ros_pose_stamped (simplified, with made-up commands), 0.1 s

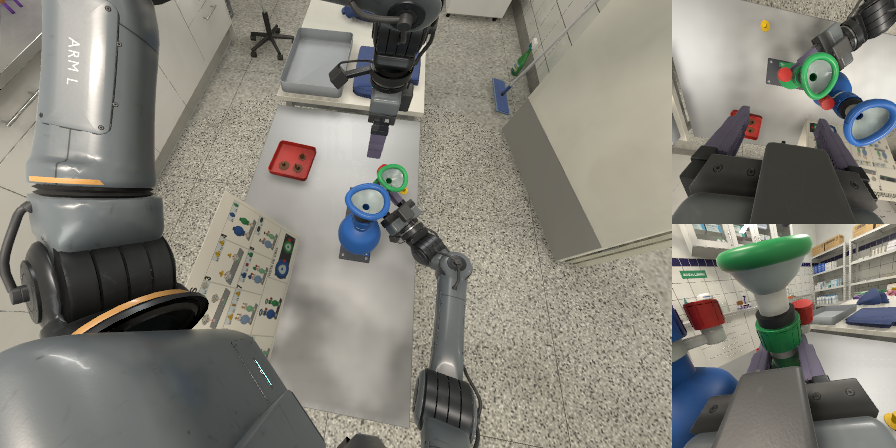R 513 228 922, 5 99 15, 100 -5 0, 38. L 517 276 1100, 0 0 -100, -77 -63 0, 94. Base. Head 49 67. Camera 198 44 1508, 25 29 -92, 76 -65 0
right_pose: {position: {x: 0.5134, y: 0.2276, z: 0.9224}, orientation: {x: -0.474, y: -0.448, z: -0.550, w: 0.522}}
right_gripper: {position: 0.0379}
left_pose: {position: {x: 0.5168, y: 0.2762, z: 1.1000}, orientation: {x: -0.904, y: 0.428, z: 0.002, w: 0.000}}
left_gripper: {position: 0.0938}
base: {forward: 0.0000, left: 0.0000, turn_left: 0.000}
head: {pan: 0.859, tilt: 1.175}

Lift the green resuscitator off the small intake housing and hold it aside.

right_pose: {position: {x: 0.5132, y: 0.2254, z: 0.9195}, orientation: {x: -0.476, y: -0.450, z: -0.549, w: 0.519}}
right_gripper: {position: 0.0000}
left_pose: {position: {x: 0.5165, y: 0.2760, z: 1.0999}, orientation: {x: -0.904, y: 0.428, z: 0.002, w: 0.000}}
left_gripper: {position: 0.0940}
base: {forward: 0.0000, left: -0.0001, turn_left: 0.000}
head: {pan: 0.857, tilt: 1.175}
